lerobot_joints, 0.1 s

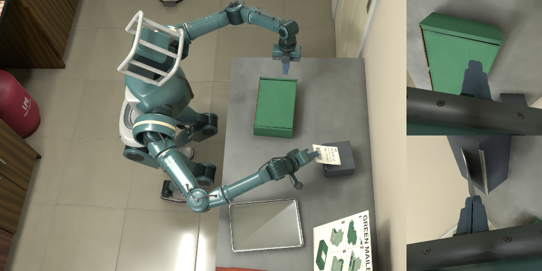R joints 76 54 -63 82 -85 44 -93, 661 -252 949, 69 53 -49, -53 -9 -84, 0. L joints 96 25 -71 69 99 -102 132, 546 111 973, -2 -25 -97, 99 -10 1, 0. Torso joints 251. Base. Camera 496 -976 2591, -15 43 -89, 99 9 -12
{"right_j1.pos": 75.6, "right_j2.pos": 53.9, "right_j3.pos": -63.4, "right_j4.pos": 82.2, "right_j5.pos": -85.1, "right_j6.pos": 44.4, "right_j7.pos": -92.9, "right_grip.pos": 0, "left_j1.pos": 95.9, "left_j2.pos": 25.4, "left_j3.pos": -70.9, "left_j4.pos": 69.4, "left_j5.pos": 98.7, "left_j6.pos": -102.1, "left_j7.pos": 131.8, "left_grip.pos": 0, "t1.pos": 251.1, "forward.pos": 0.0, "left.pos": 0.0, "turn_left.pos": 0.0}

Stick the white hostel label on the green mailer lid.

{"right_j1.pos": 75.5, "right_j2.pos": 53.8, "right_j3.pos": -63.4, "right_j4.pos": 82.0, "right_j5.pos": -85.1, "right_j6.pos": 44.4, "right_j7.pos": -93.1, "right_grip.pos": 0, "left_j1.pos": 95.9, "left_j2.pos": 25.4, "left_j3.pos": -70.9, "left_j4.pos": 69.4, "left_j5.pos": 98.7, "left_j6.pos": -102.1, "left_j7.pos": 131.8, "left_grip.pos": 0, "t1.pos": 251.2, "forward.pos": -0.1, "left.pos": 0.0, "turn_left.pos": 0.0}
